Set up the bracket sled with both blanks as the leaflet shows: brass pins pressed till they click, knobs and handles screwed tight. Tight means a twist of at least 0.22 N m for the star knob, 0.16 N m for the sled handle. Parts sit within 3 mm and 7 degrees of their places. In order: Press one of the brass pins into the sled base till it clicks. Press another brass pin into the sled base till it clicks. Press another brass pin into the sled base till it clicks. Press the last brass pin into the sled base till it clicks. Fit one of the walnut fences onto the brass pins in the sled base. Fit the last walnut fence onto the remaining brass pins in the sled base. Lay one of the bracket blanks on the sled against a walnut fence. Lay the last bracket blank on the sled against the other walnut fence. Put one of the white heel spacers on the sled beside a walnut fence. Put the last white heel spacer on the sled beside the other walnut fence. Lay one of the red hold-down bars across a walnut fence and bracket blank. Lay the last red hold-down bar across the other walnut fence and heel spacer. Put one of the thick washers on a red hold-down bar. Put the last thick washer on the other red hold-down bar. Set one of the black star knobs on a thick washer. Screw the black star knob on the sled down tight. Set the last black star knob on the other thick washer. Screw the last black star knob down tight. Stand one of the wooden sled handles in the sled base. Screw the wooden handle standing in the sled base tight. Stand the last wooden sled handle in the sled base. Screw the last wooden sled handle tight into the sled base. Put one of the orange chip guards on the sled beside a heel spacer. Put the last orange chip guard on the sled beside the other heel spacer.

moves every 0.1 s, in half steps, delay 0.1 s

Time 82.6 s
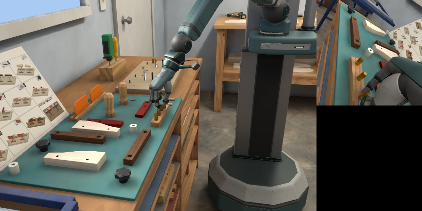C523 R500613505500600500421500439000t515535624i517556626m507544569e575505568

hold
R495484505m500500497
R490456515500502500500
R480446539500508500500m500500497
R465458566500512500500
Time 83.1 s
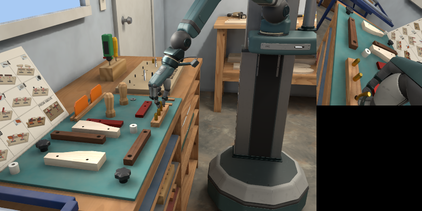C523 R499609507500600500420500439000t515535624i517556626m507544566e575502570

R454474581500516500500
R453480590500518500500m500501498
R456482593500518500500
R459486597500518500500
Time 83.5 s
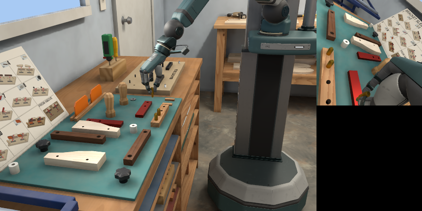C523 R491602523500600499414499449000t515535624i517556626m507544564e574496578

R461490598500516500500
R465492599500516500500
R468492600500518500500
R471494604500518500500
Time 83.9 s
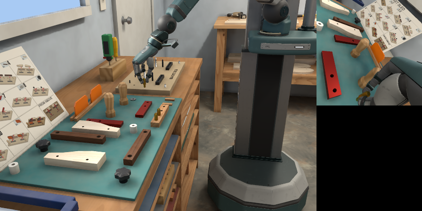C523 R483600544499600499408499461000t515535624i517556626m507545563e572493587

R475496605500518500500
R477496604501518502500
R482498605500518500500
R486500606500518500500
